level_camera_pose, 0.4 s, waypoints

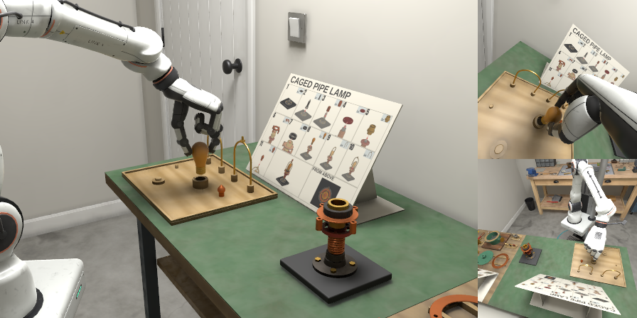R -104 436 1269, 0 100 0, 95 0 32, 23, tips 21 36 176, 22 97 178, 9 63 90, -14 60 80, -31 60 72. Camera 554, 0 35 94, 100 1 0
R474609567500600500595500532023t500500500i500500500m500500500r500500500l500500500

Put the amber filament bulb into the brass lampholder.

R485595551500600500598500519007t501508498i501490498r499501500l501500500
